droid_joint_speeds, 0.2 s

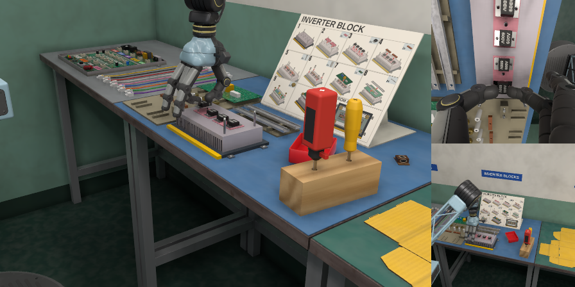R joints 59 47 54 110 -48 52 -153, 635 -195 68, -4 1 -100, -99 10 4, 13, tips 0 -20 158, 30 95 176, 0 17 160, -30 95 176. Torso joints 460. Base. Camera -87 -1140 457, 58 71 -40, 78 -63 0

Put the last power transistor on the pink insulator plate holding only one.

[0.07, 0.03, 0.03, 0.03, 0.03, -0.09, -0.03, 1.00, 0.000, 0.000, 0.000, 0.000, 0.000, 0.000, 0.000, 0.000, 0.000, 0.000, 0.000, 0.000, 0.000, 0.000, 0.000, 0.00]
